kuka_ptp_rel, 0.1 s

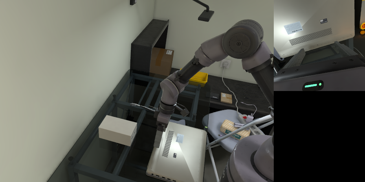R joints 17 37 111 4 36 -35, 455 -99 69, 5 11 -99, 3 99 11, 110. Torso joints 78. Camera 377 641 818, 22 -79 -57, -95 -30 6

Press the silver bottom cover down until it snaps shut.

PTP_REL {A1 -1.03, A2 0.95, A3 -0.25, A4 -3.22, A5 -0.76, A6 3.55}
